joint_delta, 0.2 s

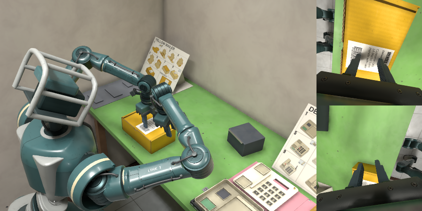R joints 112 39 -85 111 -81 97 -35, 432 -131 993, 26 1 -97, -92 -31 -25, 30. L joints 121 18 -115 93 117 -74 155, 466 49 908, 6 0 -100, 100 0 6, 45. Torso joints 256. Base. Camera -250 -874 1816, 52 63 -57, 77 -64 0

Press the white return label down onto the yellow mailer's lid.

R500498499499498500503500 L501509514515529478504483 B500500500
